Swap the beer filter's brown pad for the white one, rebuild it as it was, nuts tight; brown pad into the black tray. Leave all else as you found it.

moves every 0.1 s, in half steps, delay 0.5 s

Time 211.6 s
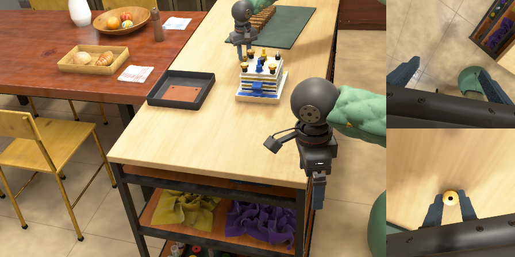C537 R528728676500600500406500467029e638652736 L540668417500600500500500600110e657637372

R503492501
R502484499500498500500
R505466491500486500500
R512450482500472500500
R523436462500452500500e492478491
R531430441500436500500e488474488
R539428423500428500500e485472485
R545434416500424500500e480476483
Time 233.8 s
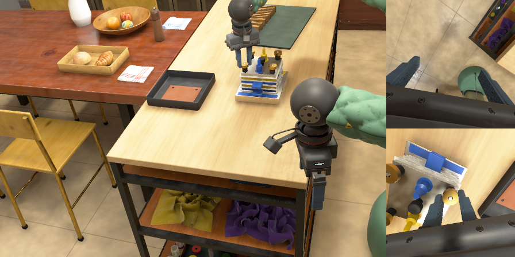C537 R522697606500600500405500470028e601640705 L540668417500600500500500600110e657637372

R503498501500578500500e495488489
R503498501500550500500
R503498501500540500500
R503498501500540500500
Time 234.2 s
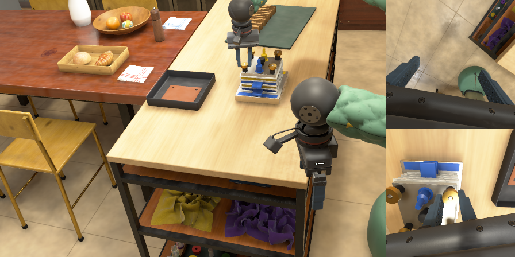C537 R523697606500600500404500528028e602637705 L540668417500600500500500600110e657637372

R503498501500542500500
R503498501500538500500
R503498501500534500500e493494490
R503498501500528500500
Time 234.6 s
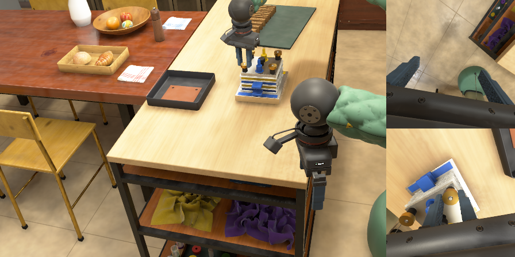C537 R523697606500600500425500566028e602634704 L540668417500600500500500600110e657637372

R503498501500526500500
R503498501500526500500
R501498502500526500500
R501498502500526500500
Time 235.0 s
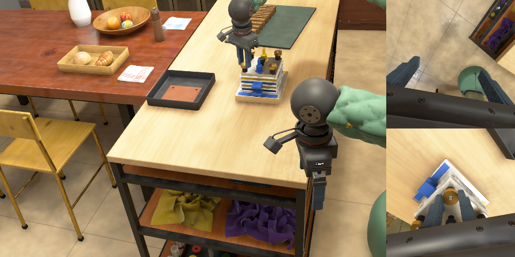C537 R523697606500600500444500583028e603633704 L540668417500600500500500600110e657637372

R501498502501526502500
R501498502501526502500
R501498502500526500500e493494490
R502498504500528500500
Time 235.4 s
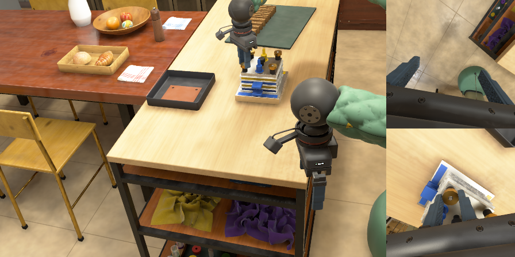C537 R523697606500600500459500591028e603632703 L540668417500600500500500600110e657637372

R502498504500528500500
R502498504500526500500
R501498502500526500500
R501498502501526502500
